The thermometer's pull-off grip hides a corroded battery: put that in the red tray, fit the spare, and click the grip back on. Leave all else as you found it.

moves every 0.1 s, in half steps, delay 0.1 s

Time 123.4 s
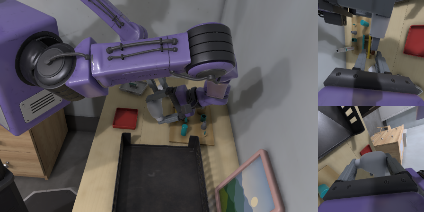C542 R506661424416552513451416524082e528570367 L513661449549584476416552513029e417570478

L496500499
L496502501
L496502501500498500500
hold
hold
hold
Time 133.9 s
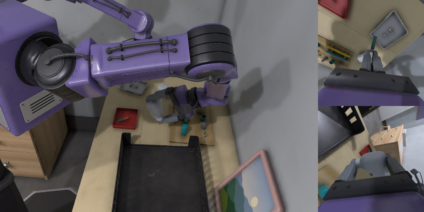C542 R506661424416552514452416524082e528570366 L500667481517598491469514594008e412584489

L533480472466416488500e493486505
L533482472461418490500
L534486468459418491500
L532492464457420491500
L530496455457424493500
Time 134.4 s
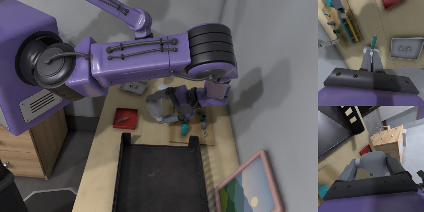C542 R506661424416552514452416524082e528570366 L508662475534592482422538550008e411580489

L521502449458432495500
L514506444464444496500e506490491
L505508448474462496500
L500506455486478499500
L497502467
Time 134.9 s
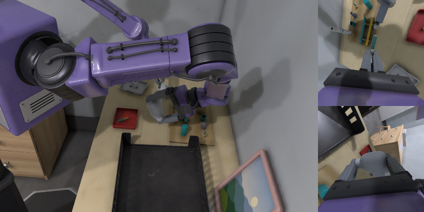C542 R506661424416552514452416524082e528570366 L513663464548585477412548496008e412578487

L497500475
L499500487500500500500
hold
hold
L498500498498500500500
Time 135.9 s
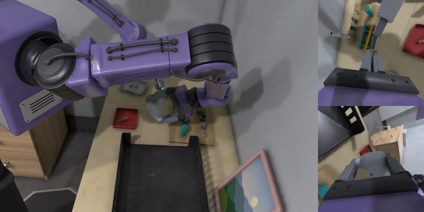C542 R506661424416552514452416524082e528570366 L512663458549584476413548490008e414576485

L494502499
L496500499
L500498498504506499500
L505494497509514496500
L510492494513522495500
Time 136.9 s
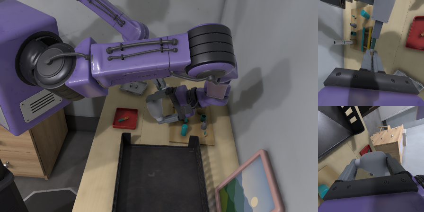C542 R506661424416552514452416524082e528570366 L514662457548584476415551510008e414576484

hold
L497498493
L497498487
L495496476
L492494470
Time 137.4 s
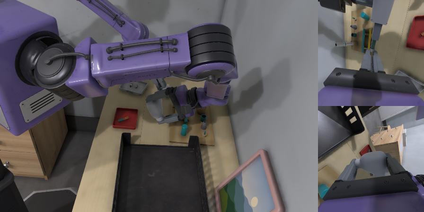C542 R506661424416552514452416524082e528570366 L514662455549584476416552512008e414576484

L492494463
L491494467
L493496468
L494496470
L497498485
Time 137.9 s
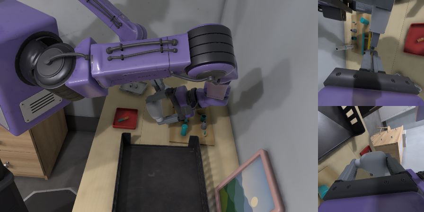C542 R506661423416552513452416523082e528570366 L512661450549584477416552512009e415571481

L499500494
L500500500
L501502504
hold
L500502502
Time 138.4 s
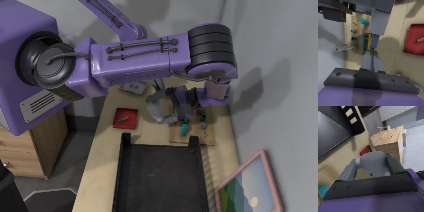C542 R506661424416552513452416524082e528570366 L513661451549584476416552512009e415572481

hold
hold
L500500500500500500513
hold
hold
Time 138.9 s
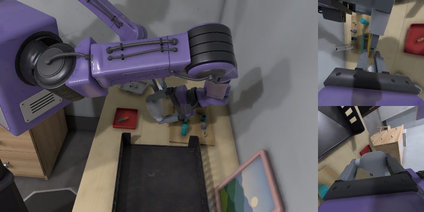C542 R506661424416552514452416524082e528570366 L513661451549584476416552512022e415573482

hold
L498498502
L498496508e494504509
L496490518500498502500e491504514
R498500502498500498500 L497480534495492503500
R497500503499498494500 L497470553490482506500
R492502510498494479500 L498470565483468511500
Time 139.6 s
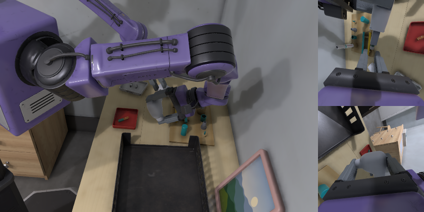C542 R506661424416552514452416524082e528570366 L512659453548584476415552511022e414573484

R486502517500490461500 L503474572479454514536
R479502528498484442500 L505488569474444517500
R475502538497480428500 L508500565471438518500
R474500543495476419500 L510516557471436518500
R474498543492474416500 L512526556471436518500
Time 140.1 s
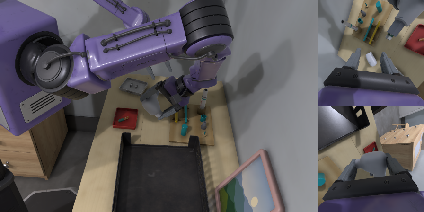C542 R503662427431572508431431521082e523557372 L513655467547585478412543478058e412572486

R476496544489472418500 L513540552471436518500e517538487
R476494544486470421500 L514552550472436516500e521552488
R477492542484470425500 L511566541476442515500
R479490538482472431500 L511572535481448512500
R483492529484478443500 L507564522486462509500
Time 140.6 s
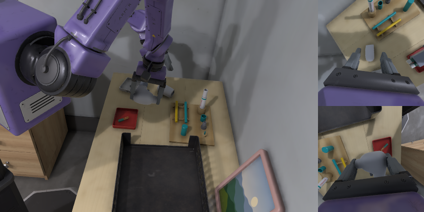C542 R498661438492599489400492504082e494535402 L516664479544588482433519428058e416581483

R490494518488484461500 L505548513491476504500
R496496509493492478500 L503528505496488501500
R500498502498496491500
hold
hold
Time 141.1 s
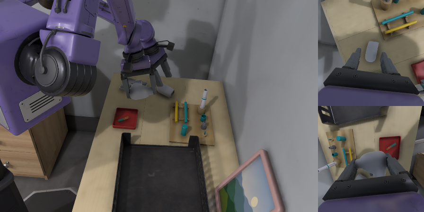C542 R495660442522596481403521492082e468534416 L517674482544588483447510416058e419589480

hold
L498508500
L500518500
L500532500
L500542500502502500500
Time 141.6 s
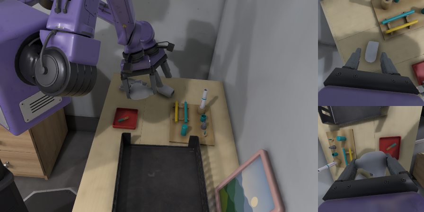C542 R495660442522596482403521492082e468534416 L517675482544588483447510416058e419590480

L500548502
L500544502
L500532500500500500500
L500520500
hold
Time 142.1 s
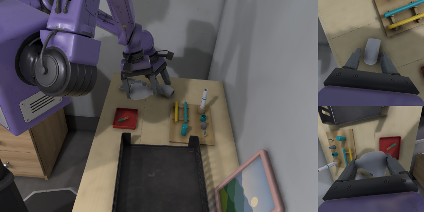C542 R496660442522596482402521492082e468534416 L518684483543589483446511416058e420599477

hold
hold
L500500498500500500460
L500500500500500500460
L500500500500500500460
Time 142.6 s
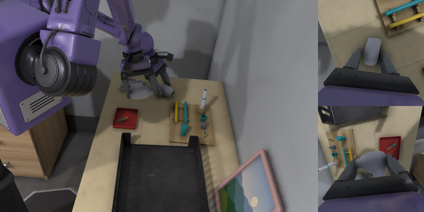C542 R495660442522596482402521492082e468534416 L518686483543589483446511416041e420600476

L500500500500500500490
L500500500500500500490
L500500500500500500490
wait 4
L498490500
L496480499500504500500
L490458500498512500500
L477442501494524499500
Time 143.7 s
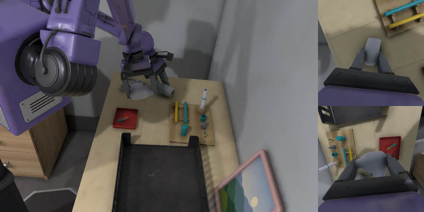C542 R496660442522596482402521492082e468534416 L517684483543589483446511417038e420599477

L459434501490542498500
L442438502485560495500e451486565
L430450501482572490500
L422464501477576483500
L418476499476576478500
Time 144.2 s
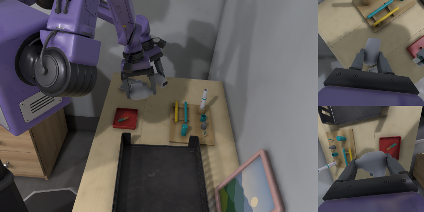C542 R496660442522596482402521492082e468534416 L509672483537586464422507438038e412592489

L420486493473572474500
L432490485475562474500
R500500500 L445496480479550475500
L464498478485534482500
L480500481492520490500
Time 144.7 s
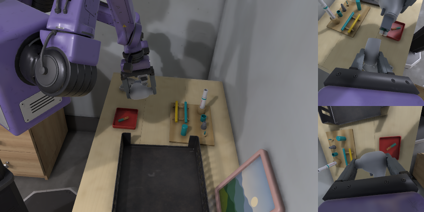C542 R495660442522596482402521492082e468534416 L493668481526571434403517480038e403600496

hold
hold
hold
hold
L500500492498500500500
L500500484
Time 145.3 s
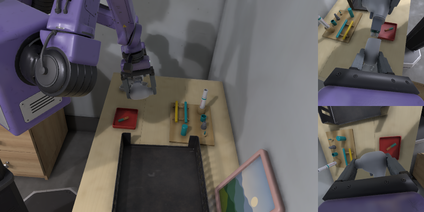C542 R496660442522596482402521492082e468534416 L491668479523567429403520488038e403601496

L499500475498502500500
L499498475
L498500479
L500500484
L499502487
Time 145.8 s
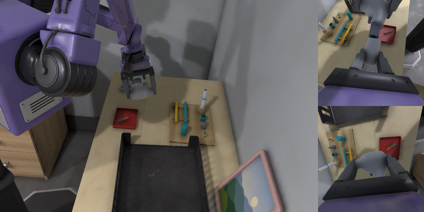C542 R496660442522596481402521492082e468534416 L490668474522566428403521489038e402601497

L501500488
L502498492
L503494497
L502492498
L502492498
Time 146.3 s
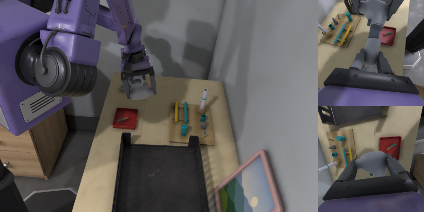C542 R496660442522596481403521492082e468534416 L491668473522566428403520489038e402600497

L503492497502500498500
L503494495504502499500
L503494495513504499500
L502494492516506500500e500482502
L502494492518506500500
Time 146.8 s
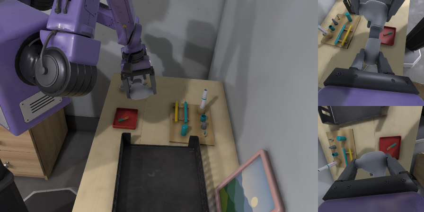C542 R496660442522596482403521492082e468534416 L491666472521570431403521492038e402598497

L502496492515504499500
L501498496510502500500
hold
hold
hold
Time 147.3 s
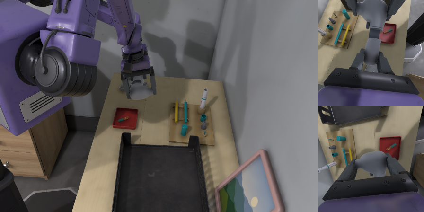C542 R496661442522596481403521492082e468534416 L491666471519575437403522496038e402595498

L500498492
L501496486
L501494476
L501494469
L501494466
L501494467
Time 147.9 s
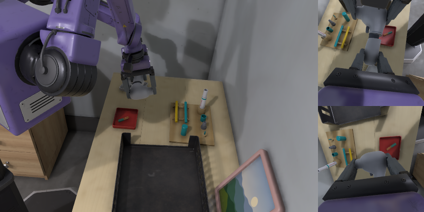C542 R496660442522596482402521492082e468534416 L491665467519575437403522496038e402593498

L501492467
L501492466
L501492466
L503492468
L504492474
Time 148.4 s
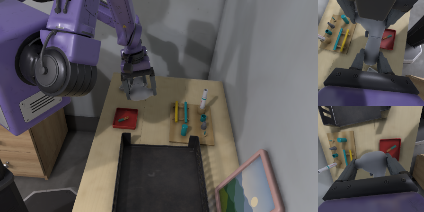C542 R496660441522596480403521491082e468533416 L491664463520577439402522496038e403591498

L502494482
L501498494
L501500506
L501502513
L501504515
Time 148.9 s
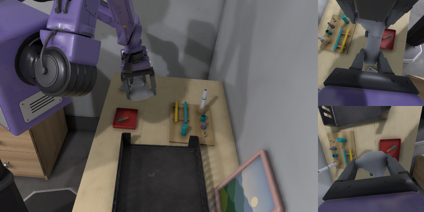C542 R496660441522595480403520491082e468534416 L491664463520577439402522496038e403591498

hold
hold
hold
L500500500
L500498498
hold
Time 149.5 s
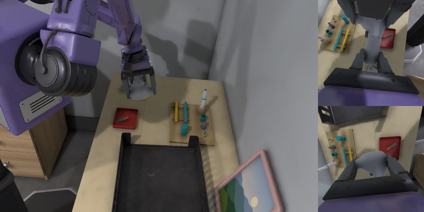C542 R496661442522596481402521492082e468534416 L491665465519575437403522497038e403592497

L500500498500500500524
L500500498
hold
hold
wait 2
L496490507
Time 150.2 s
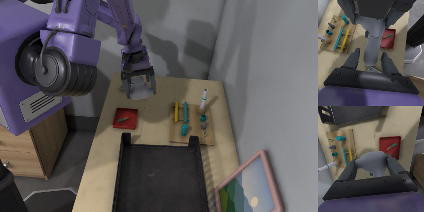C542 R496660442522596482402521492082e468534416 L492665465519575437403522497062e403592497

L494478517
R500498502500502500500e509500498 L488456536
R505496505502508500500 L483440550
R519494514506522499500 L481430559e471472520
R537492528511536498500 L482432555
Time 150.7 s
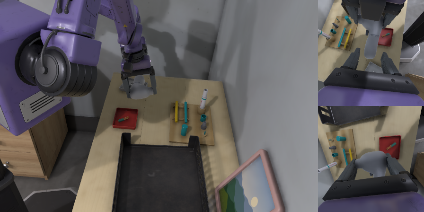C542 R496660443521596481402521495082e469534416 L490657471519575437403522497062e400588500

R562496546515556497500 L486446544
R581502561519570496500 L492466529
R593510569519580496500 L495484513
R597516572521584496500
R597522572519584496500
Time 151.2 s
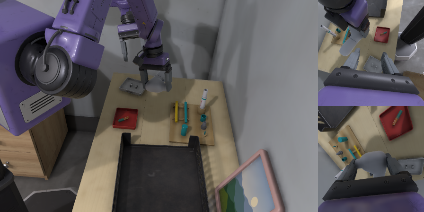C542 R511661454515598484412521542082e476539418 L487648479519575437403522497062e396584502

R597528572519586496500
R595532572517584498500
R595538572516584500500
R593548569514580501500
R590558567512578501500
